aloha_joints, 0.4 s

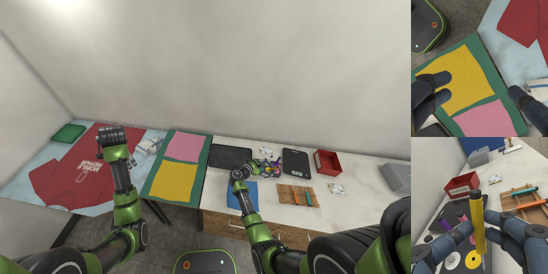R joints -5 0 80 -93 -58 -146, 517 -407 995, -1 -96 -29, -95 10 -28, 10, tips 0 -15 145, 12 13 146, -12 13 146. L joints 9 15 121 -20 -100 -158, 528 333 1150, -1 0 -100, 75 66 0, 66, tips 0 42 145, 12 -41 146, -12 -41 146. Torso joints 768. Base. Camera 111 -5 1771, 65 -4 -76, -7 -100 0
[0.162, 0.257, 2.107, -0.354, -1.739, -2.760, 0.52, 0.000, 0.042, 0.145, 0.012, -0.041, 0.146, -0.012, -0.041, 0.146, -0.092, 0.007, 1.395, -1.628, -1.014, -2.549, 0.08, 0.000, -0.015, 0.145, 0.012, 0.013, 0.146, -0.012, 0.013, 0.146, 0.768, 0.000, 0.000, 0.000]

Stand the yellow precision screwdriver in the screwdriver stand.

[0.162, 0.257, 2.108, -0.354, -1.739, -2.760, 0.52, 0.000, 0.042, 0.145, 0.012, -0.041, 0.146, -0.012, -0.041, 0.146, -0.028, 0.002, 1.300, -1.835, -0.724, -2.643, 0.00, 0.000, -0.007, 0.142, 0.012, 0.007, 0.144, -0.012, 0.008, 0.145, 0.768, 0.000, 0.000, 0.000]
